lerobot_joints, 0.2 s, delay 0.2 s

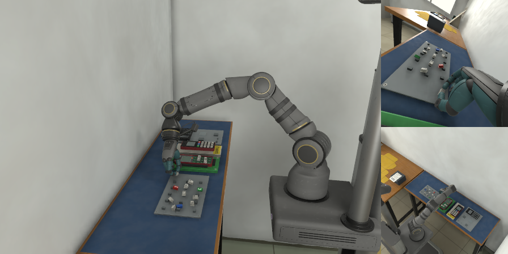R joints 24 38 29 81 22 70 -76, 496 89 14, -28 5 -96, 27 96 -3, 4, tips 15 26 91, 15 49 92, 6 36 58. Torso joints 400. Base. Camera 277 1026 538, 17 -92 -35, -98 -18 0
{"j1.pos": 23.6, "j2.pos": 38.1, "j3.pos": 29.5, "j4.pos": 80.5, "j5.pos": 22.1, "j6.pos": 70.0, "j7.pos": -76.4, "grip.pos": 4, "thumb_x.pos": 14.6, "thumb_y.pos": 26.4, "thumb_z.pos": 90.6, "index_x.pos": 15.2, "index_y.pos": 48.8, "index_z.pos": 91.6, "middle_x.pos": 5.6, "middle_y.pos": 36.3, "middle_z.pos": 58.1, "t1.pos": 400.1, "forward.pos": 0.0, "left.pos": 0.0, "turn_left.pos": 0.0}

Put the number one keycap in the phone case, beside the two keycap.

{"j1.pos": 16.5, "j2.pos": 25.2, "j3.pos": 19.8, "j4.pos": 89.2, "j5.pos": 17.2, "j6.pos": 61.5, "j7.pos": -40.3, "grip.pos": 0, "thumb_x.pos": 14.7, "thumb_y.pos": 28.8, "thumb_z.pos": 89.7, "index_x.pos": 15.2, "index_y.pos": 46.5, "index_z.pos": 90.6, "middle_x.pos": 5.5, "middle_y.pos": 36.2, "middle_z.pos": 58.7, "t1.pos": 400.1, "forward.pos": 0.0, "left.pos": 0.0, "turn_left.pos": 0.0}
